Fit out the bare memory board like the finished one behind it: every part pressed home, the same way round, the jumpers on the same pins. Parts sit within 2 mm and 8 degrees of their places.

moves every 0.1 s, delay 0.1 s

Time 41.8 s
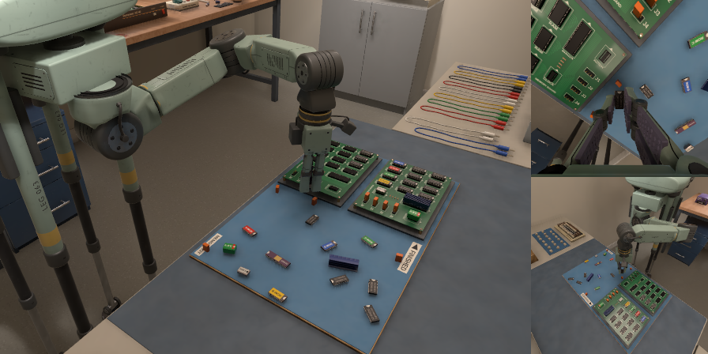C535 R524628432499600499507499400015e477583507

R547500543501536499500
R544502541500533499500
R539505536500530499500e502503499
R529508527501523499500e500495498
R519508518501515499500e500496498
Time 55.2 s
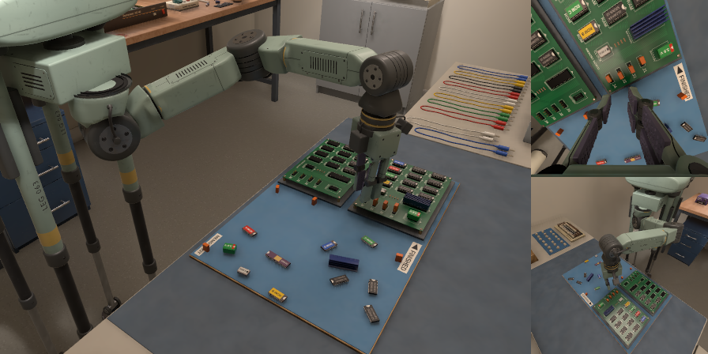C535 R549625416499600500549501413027e491578483

R495508430499465499500
R494510433499466499500
R495511439499469500500
R496512449499474500500
R498514464500482500500
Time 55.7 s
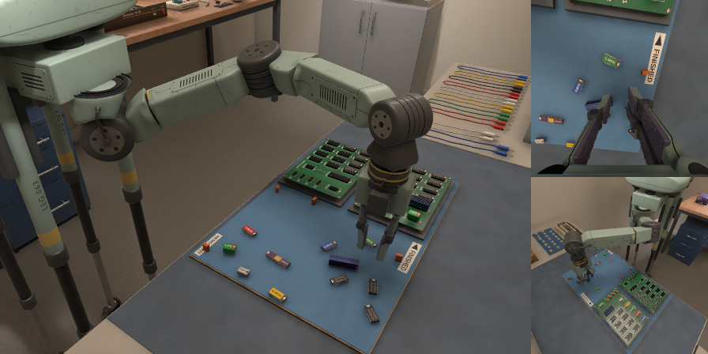C535 R546630380500600500591500458027e497577455

R499512479500489499500
R500506491
hold
R500499500499500500500
hold
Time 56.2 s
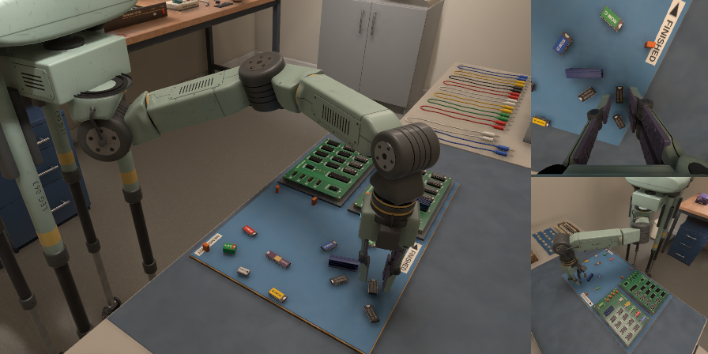C535 R546634369500600500597500475027e498579446

R500504501500499500500
R501511501
R501514501500499500500
R501511501500499500500
R500506501
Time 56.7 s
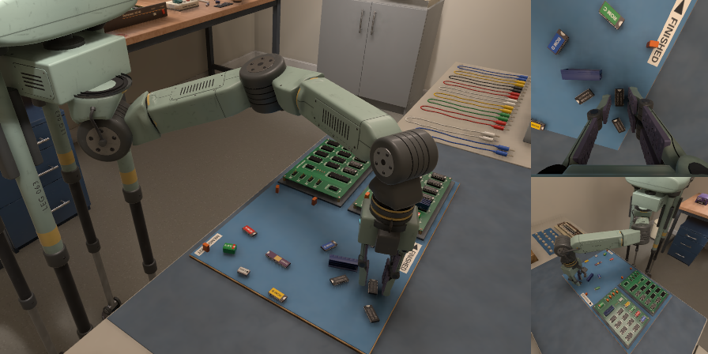C535 R546637370500600500597500476027e499580447

hold
hold
hold
R500500499500500500473
hold
hold
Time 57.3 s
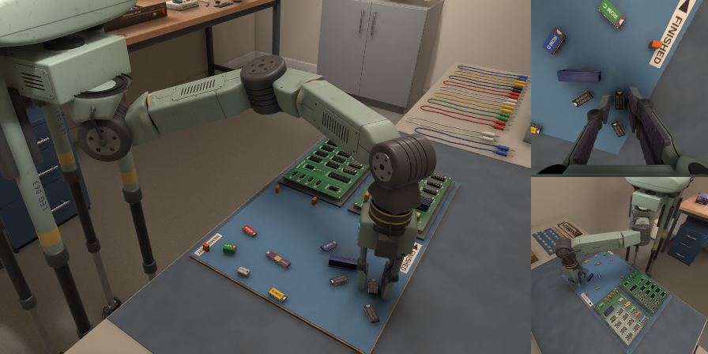C535 R546639370500600500597500477026e499581447

hold
hold
hold
hold
hold
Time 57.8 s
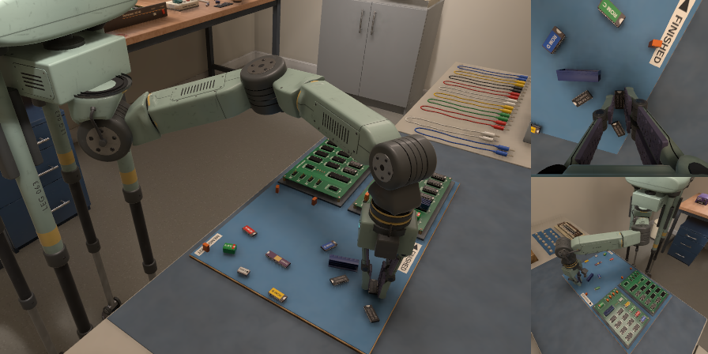C535 R546639370500600500597500477015e499581447

hold
hold
R500486500
R500474503500501500500
R500476514500507500500
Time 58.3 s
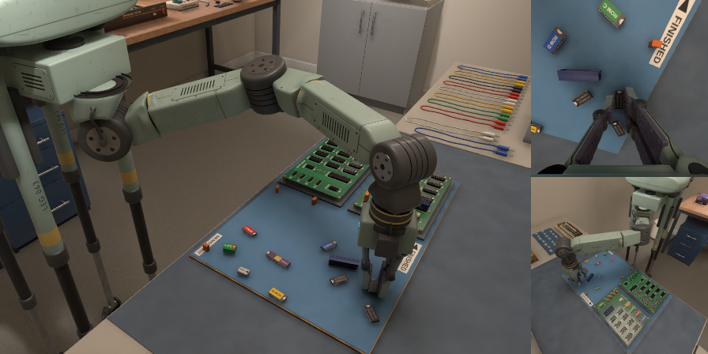C535 R546637370500600500597500477015e499580447

R501486529500515500500
R502491544500523501500
R502491556500529501500
R502491563500533500500e491502554
R502493566500535500500
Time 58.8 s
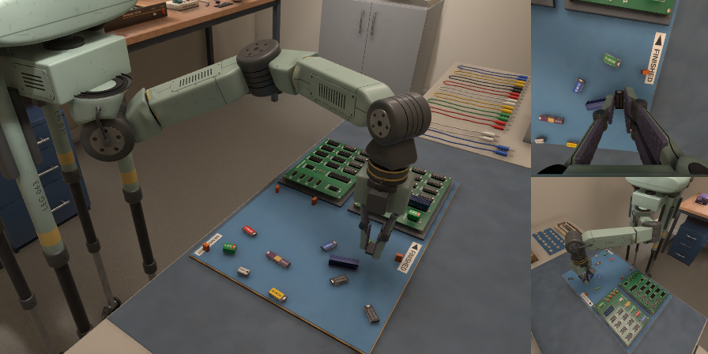C535 R546629387500600500586500448015e496576462

R503495566501535501500
R502497566501535501500
R502498567501535500500
R503498567500536500500
R503499566500536501500
